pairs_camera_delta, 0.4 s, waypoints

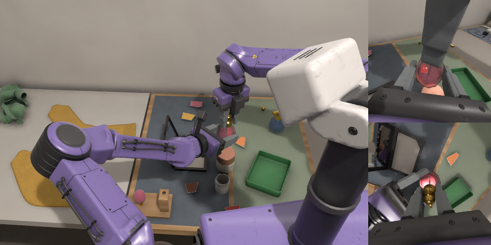R 131 -5 1017, 1 73 69, 88 -34 35, 27. L 129 33 1052, 68 -22 70, 69 49 -53, 55. Base. Camera 876, -1 -73 -69

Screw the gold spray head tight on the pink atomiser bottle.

R: position x=+0 y=+0 z=+0 rotation rx=+0.5 ry=+46.2 rz=+43.4 grip=-27 | L: position x=+0 y=+0 z=-1 rotation rx=+0.2 ry=-0.1 rz=+0.1 grip=-10 | base forward=+0 left=+0 turn_left=+0.0
